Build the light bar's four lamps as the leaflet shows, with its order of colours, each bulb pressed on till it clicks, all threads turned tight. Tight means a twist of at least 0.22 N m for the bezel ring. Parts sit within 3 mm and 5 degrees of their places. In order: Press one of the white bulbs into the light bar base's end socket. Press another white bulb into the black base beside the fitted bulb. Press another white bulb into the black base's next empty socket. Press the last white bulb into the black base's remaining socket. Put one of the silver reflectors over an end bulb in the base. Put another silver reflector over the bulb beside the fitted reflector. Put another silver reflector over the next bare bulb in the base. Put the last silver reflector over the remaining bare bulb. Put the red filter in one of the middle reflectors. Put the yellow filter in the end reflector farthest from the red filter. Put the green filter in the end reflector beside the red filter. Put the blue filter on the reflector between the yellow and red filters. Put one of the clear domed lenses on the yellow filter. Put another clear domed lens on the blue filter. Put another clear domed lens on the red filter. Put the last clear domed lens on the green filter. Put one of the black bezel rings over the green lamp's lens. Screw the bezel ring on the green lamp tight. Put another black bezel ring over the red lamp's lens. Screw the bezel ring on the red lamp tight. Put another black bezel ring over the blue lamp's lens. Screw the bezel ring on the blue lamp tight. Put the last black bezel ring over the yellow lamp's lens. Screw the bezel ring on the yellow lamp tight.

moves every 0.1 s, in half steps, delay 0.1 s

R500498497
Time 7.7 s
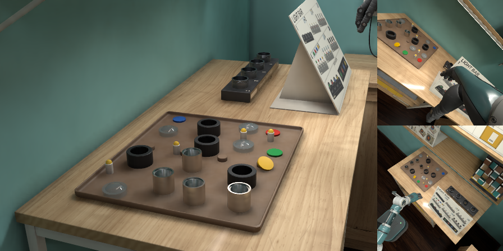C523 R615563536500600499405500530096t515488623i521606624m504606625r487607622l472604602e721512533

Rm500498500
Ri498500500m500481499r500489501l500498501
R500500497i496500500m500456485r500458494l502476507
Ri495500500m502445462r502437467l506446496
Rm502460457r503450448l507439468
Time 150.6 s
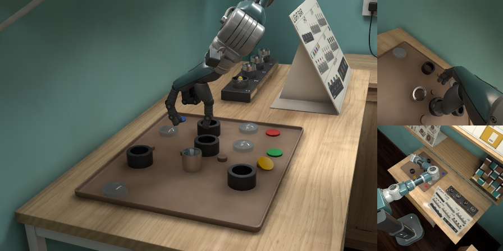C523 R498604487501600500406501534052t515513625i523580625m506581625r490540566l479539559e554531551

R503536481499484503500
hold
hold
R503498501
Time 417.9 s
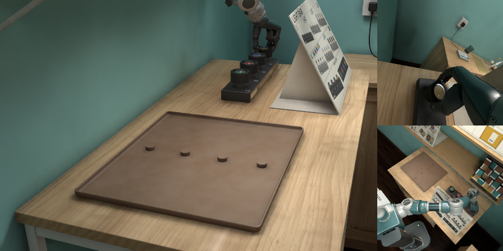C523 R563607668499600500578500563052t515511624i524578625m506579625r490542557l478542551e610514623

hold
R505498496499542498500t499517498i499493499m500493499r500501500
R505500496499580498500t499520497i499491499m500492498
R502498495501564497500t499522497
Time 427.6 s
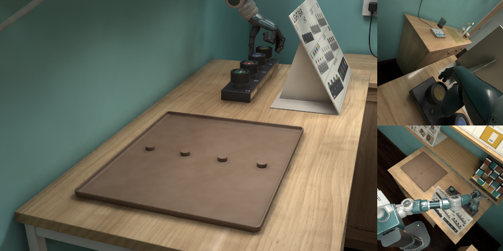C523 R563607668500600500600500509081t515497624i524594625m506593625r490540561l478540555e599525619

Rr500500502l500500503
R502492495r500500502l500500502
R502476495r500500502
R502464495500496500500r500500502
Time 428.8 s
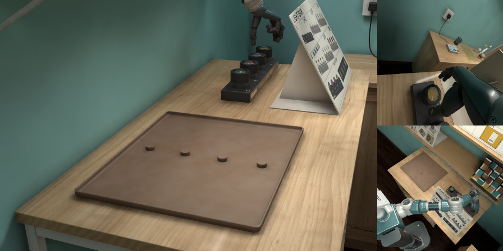C523 R563598667500600500586500551081t515499624i524594625m506594625r490540566l478540559e609511622

R503488497500462500500
R501490497500462500500e524488505
R500492496500464500500
R501494497501466502500
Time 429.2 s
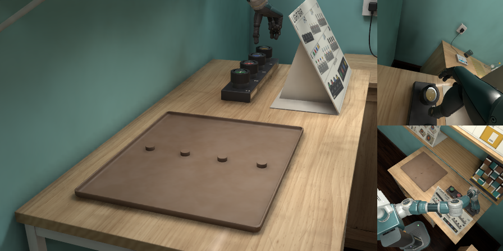C523 R563596667500600500569500572081t515499624i524594625m506594625r490540566l478540559e615507623

R501492497501472502500
R500494496500480500500
hold
hold
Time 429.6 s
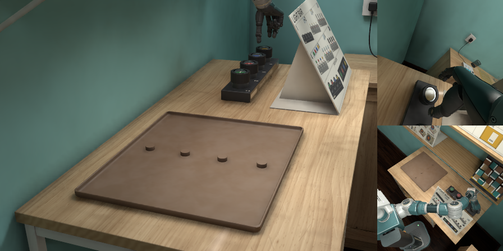C523 R563595667500600500557500582081t515499624i524594625m506594625r490540566l478540559e618504624

hold
hold
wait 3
R499484483500484500500
R497468464500470500500
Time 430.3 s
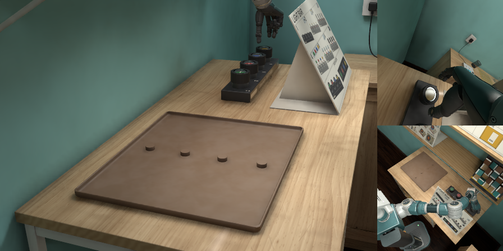C523 R563595667500600500557500582081t515499624i524594625m506594625r490540566l478540559e619503624

R496464436503462501500
R494472411501462502500
R491482395500462500500
R490490391500464500500
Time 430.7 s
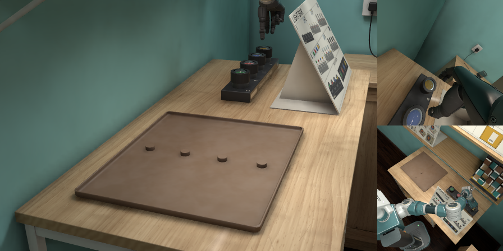C523 R562589653500600500533500594081t515499624i524594625m506594625r490540566l478540559e625494622

R487496390500464500500e498490496
R485498391500464500500e495496498
R481498391500462500500
R477500392497462499500
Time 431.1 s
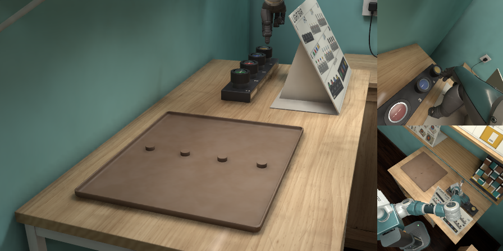C523 R559588631500600501507499600081t515499624i524594625m506594625r490540566l478540559e624492621

R469500394497462499500
R463500396500464500500
R460498398500464500500
R456498399500462500500e449524494
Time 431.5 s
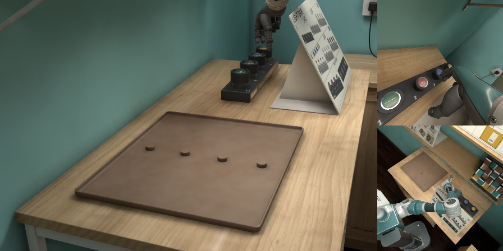C523 R553588609500600501480500598081t515499624i524594625m506594625r490540566l478540559e616493619

R451500402498462501500e447530493
R445500404498464501500e441532489
R442500407500464500500e438532483
R440498408501462502500e439534481
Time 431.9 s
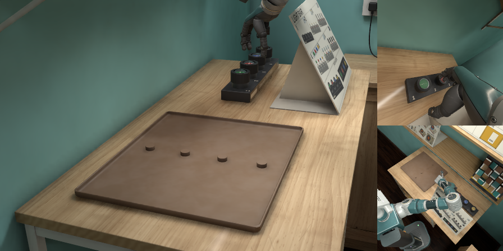C523 R542588589500600500455500589081t515499624i524594625m506594625r490540566l478540559e604499616

R438498412500462500500e439536476
R436498412500464500500e442538477
R438504418500464500500e446540476
R443506424499464503500
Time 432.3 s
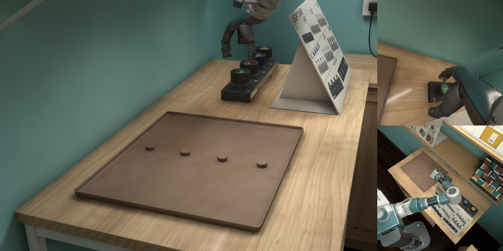C523 R529589571501600500433500574081t515499624i524594625m506594625r490540566l478540559e592507611

R456512443499470503500
R472514460499480503500
R487510480500490500500
R498502494500496500500
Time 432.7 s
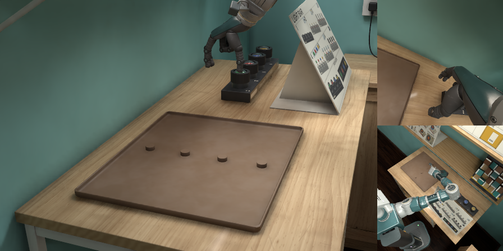C523 R520591560500600500420500560081t515499624i524594625m506594625r490540566l478540559e586512608

hold
hold
hold
hold
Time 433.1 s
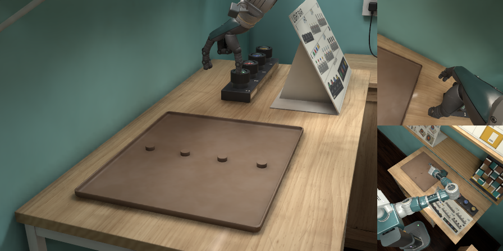C523 R520591560500600500419500559081t515499624i524594625m506594625r490540566l478540559e586512608

hold
R503500501
hold
R503498501
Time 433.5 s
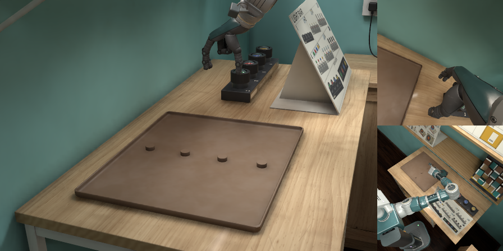C523 R520592560500600500419500559081t515499624i524594625m506594625r490540566l478540559e586512608

hold
hold
hold
hold
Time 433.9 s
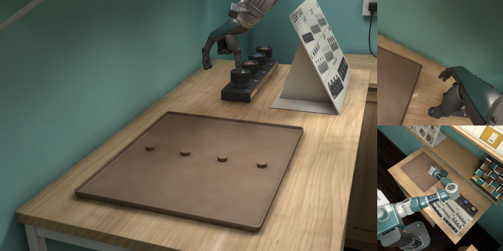C523 R520591560500600500420500559081t515499624i524594625m506594625r490540566l478540559e586512608

done
